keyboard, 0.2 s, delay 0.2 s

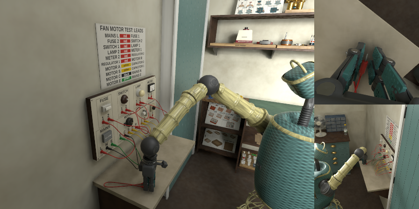R -26 700 731, -1 100 1, -18 1 -98, 19. Base. Camera 1500, 1 34 94, 100 -2 0

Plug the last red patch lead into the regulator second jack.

> x19
